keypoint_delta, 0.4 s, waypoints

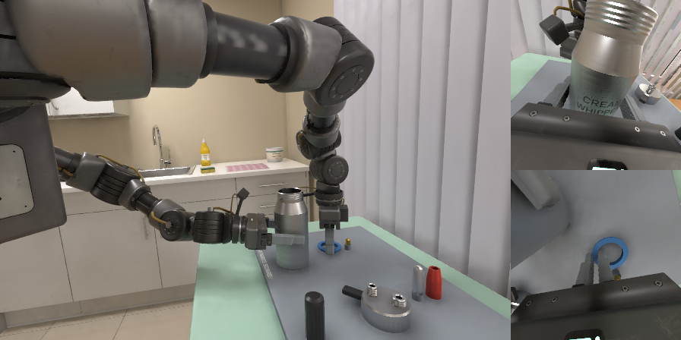R 173 312 611, 0 100 0, 26 0 97, 10. L 82 248 578, 99 12 2, 2 0 -100, 79. Base. Camera 339, -1 16 99, 100 6 0

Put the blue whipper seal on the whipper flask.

R499463500502499504499499496 L500500500500501510501500490 B500500500
